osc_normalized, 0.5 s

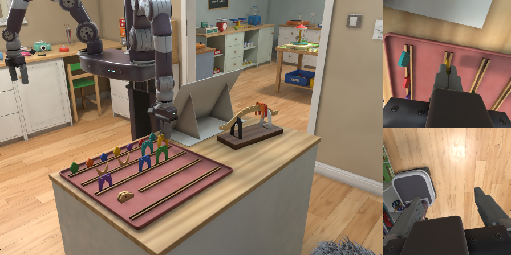R 322 -432 198, 0 0 -100, 0 -100 0, 94. L 187 413 66, 0 0 -100, 12 99 0, 6. Base. Camera 1178 1270 650, -74 -54 -39, -59 81 0

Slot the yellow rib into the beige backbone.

[0.000, 0.000, 0.000, 0.000, 0.000, 0.000, -1.00, -0.002, 0.015, 0.387, 0.000, 0.000, 0.000, 1.00, 0.000, 0.000, 0.000]
